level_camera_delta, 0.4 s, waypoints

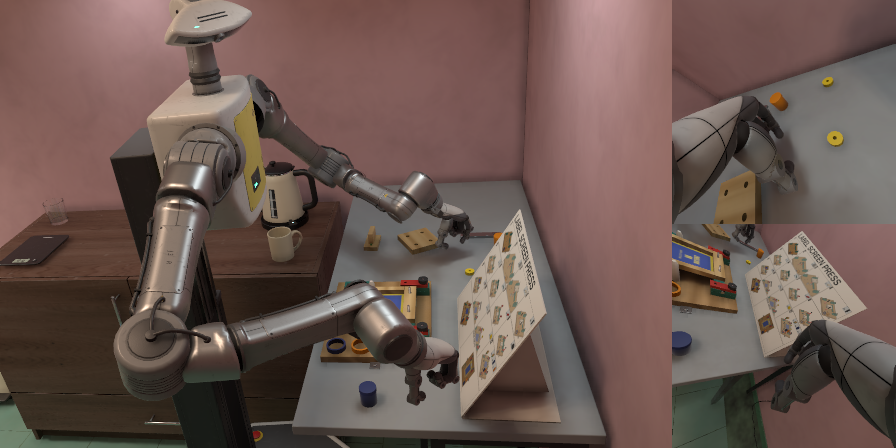R 89 770 815, 0 100 0, 76 0 65, 17, tips 16 27 122, 17 75 123, 7 47 80, -11 43 71. L 253 861 1493, -1 100 -1, -89 -1 -46, 25, tips 15 -21 122, 17 -78 124, 6 -47 80, -11 -44 72. Base. Camera 922, -5 45 89, 99 11 0

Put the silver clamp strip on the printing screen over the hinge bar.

R500500500t501501500i500500500m500500500r500500500 L567518592502428500496t500497500i500500500m501501500r500500500
